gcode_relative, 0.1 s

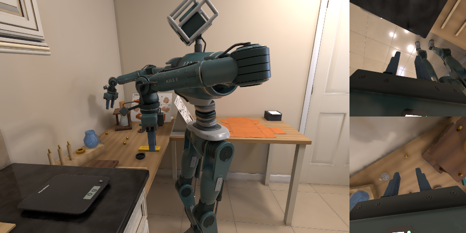R 459 -639 236, 21 -22 -95, -73 -69 -1, 39. L 371 272 271, -1 0 -100, -35 -94 0, 37. Base. Camera 515 830 536, -37 -89 -28, -92 39 -3

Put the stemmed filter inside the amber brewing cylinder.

T1 G91 G1 X13.3 Y17.8 Z-8.1 A0.5 B0.4 C-0.1 S32.3
